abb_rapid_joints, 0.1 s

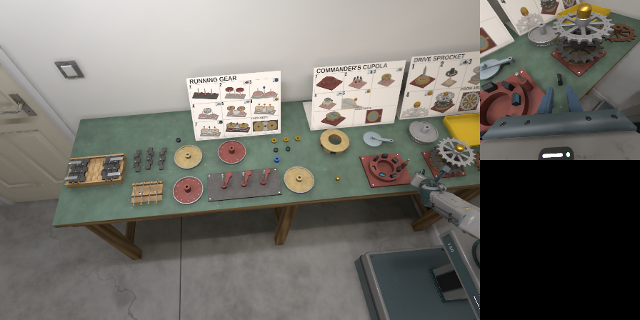R joints -18 46 -67 141 -34 18 -60, 197 -337 65, -48 -61 -63, -79 62 0, 25. Torso joints 521. Base. Camera 988 168 1127, -3 -53 -84, -100 9 -3
MoveAbsJ [-17.6,45.6,-67.4,140.9,-33.7,17.7,-60.3], vmax, fine, tool0;
g_MoveTo 24.8;
Set_torso [521.4];
Set_base [0.0,0.0,0.0];

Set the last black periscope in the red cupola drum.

MoveAbsJ [-12.4,47.7,-66.9,140.2,-34.7,14.0,-60.7], vmax, fine, tool0;
g_MoveTo 29.0;
Set_base [-0.2,0.0,0.0];
